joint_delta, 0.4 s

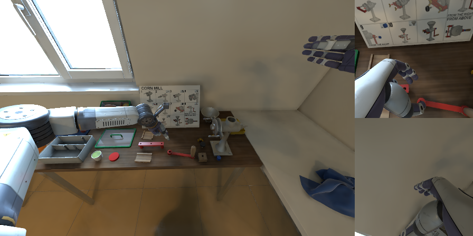R joints 33 59 27 123 -109 72 -76, 483 -368 572, 64 77 -2, 77 -64 -4, 96, tips 15 -12 123, 21 106 124, 4 106 125, -13 107 122, -28 104 102. L joints 92 32 -107 95 75 -53 99, 582 46 111, -23 -50 -84, -87 -28 40, 47, tips 15 -16 124, 24 -78 125, 6 -77 125, -10 -40 66, -22 -39 60. Torso joints 749. Head -2 40. Camera 135 -3 620, 76 -2 -64, -3 -100 0

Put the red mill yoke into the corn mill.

L516522452539381491435499t500500500i500500500m500500500r500500500l500500500
